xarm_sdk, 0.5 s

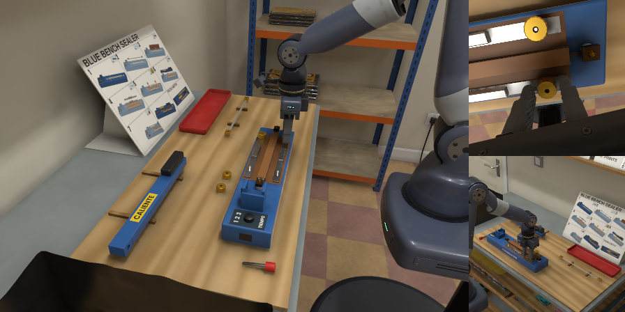R 441 -74 948, -1 0 -100, 13 -99 0, 31. Base. Camera 381 759 1408, 20 -82 -54, -97 -25 2
arm.set_servo_cartesian([441.0, -73.7, 948.1, -179.8, 0.5, 7.7])
arm.set_gripper_position(241)
base.move(0.0, 0.0, 0.0)

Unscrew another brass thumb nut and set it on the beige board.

arm.set_servo_cartesian([440.4, -74.0, 947.5, -179.9, 0.3, 14.0])
arm.set_gripper_position(90)
base.move(0.0, -0.1, 0.0)
